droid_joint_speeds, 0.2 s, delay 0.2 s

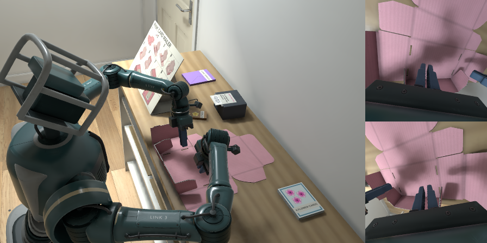R joints 95 33 -91 96 -76 72 -118, 476 -45 90, 1 37 -93, -1 -93 -37, 8. L joints 87 41 -82 96 -81 81 -126, 483 117 72, -1 -32 -95, -2 -95 32, 6. Torso joints 334. Base. Camera 19 -806 989, 35 70 -62, 91 -42 4

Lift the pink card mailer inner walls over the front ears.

[-0.21, 0.76, 0.23, 0.21, 0.28, -0.03, -0.60, 0.75, -0.04, 0.56, 0.16, 0.06, 0.19, 0.17, -0.43, 0.76, 0.000, 0.000, 0.000, 0.00]
